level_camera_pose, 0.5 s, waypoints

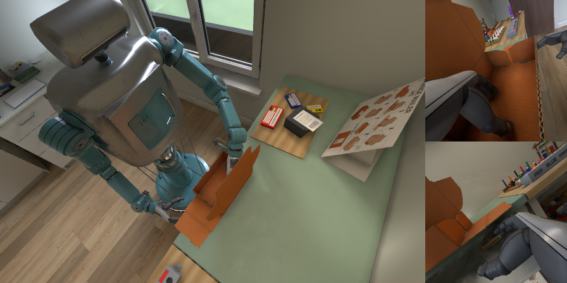R -270 912 223, 91 18 37, 38 -1 -93, 73, tips 15 3 124, 21 91 125, 4 91 125. L -52 860 338, -22 97 -4, -4 3 100, 64, tips 16 -6 124, 21 -87 126, 5 -85 124. Base. Camera 1638, -12 84 53, 99 15 0
R432728306591518537538499407073t500500500i500500500m500500500 L487715335478597496496503600064t500500500i500500500m500500500 B500500500

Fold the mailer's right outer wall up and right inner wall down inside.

R431719303588523542544491411072 L487718335478597496496503600066t499500500i500499500m500497501
